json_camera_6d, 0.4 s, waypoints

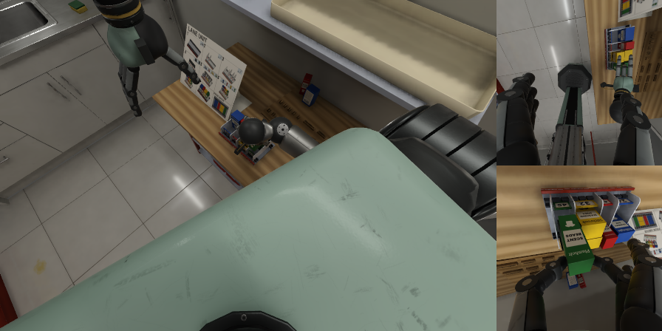R 33 -125 748, 9 -13 99, -77 -64 -1, 31, tips 0 -26 145, 23 78 145, 0 22 146, -23 77 145. L -190 -172 421, 0 41 91, 86 -47 21, 126, tips 0 76 145, 23 -74 147, 0 -74 147, -23 -74 147. Base. Head -31 66. Camera 819, 0 -40 -91
{"right": {"position": [0.033, -0.125, 0.748], "rotation": [-0.631, 0.759, 0.160, -0.770, -0.638, -0.011], "gripper": 0.031, "thumb": [0.000, -0.026, 0.145], "index": [0.023, 0.078, 0.145], "middle": [0.000, 0.022, 0.146], "ring": [-0.023, 0.077, 0.145]}, "left": {"position": [-0.190, -0.172, 0.421], "rotation": [-0.517, -0.782, 0.348, 0.856, -0.472, 0.211], "gripper": 0.126, "thumb": [0.000, 0.076, 0.145], "index": [0.023, -0.074, 0.147], "middle": [0.000, -0.074, 0.147], "ring": [-0.023, -0.074, 0.147]}, "base": [0.000, 0.000, 0.000], "head": [-0.543, 1.151]}

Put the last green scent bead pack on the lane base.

{"right": {"position": [0.035, -0.126, 0.755], "rotation": [-0.631, 0.758, 0.164, -0.766, -0.642, 0.024], "gripper": 0.016, "thumb": [0.000, -0.006, 0.138], "index": [0.023, 0.079, 0.145], "middle": [0.000, -0.004, 0.135], "ring": [-0.023, 0.077, 0.145]}, "left": {"position": [-0.190, -0.172, 0.422], "rotation": [-0.517, -0.783, 0.347, 0.856, -0.472, 0.210], "gripper": 0.126, "thumb": [0.000, 0.076, 0.145], "index": [0.023, -0.074, 0.147], "middle": [0.000, -0.074, 0.147], "ring": [-0.023, -0.074, 0.147]}, "base": [0.000, 0.000, 0.000], "head": [-0.542, 1.150]}
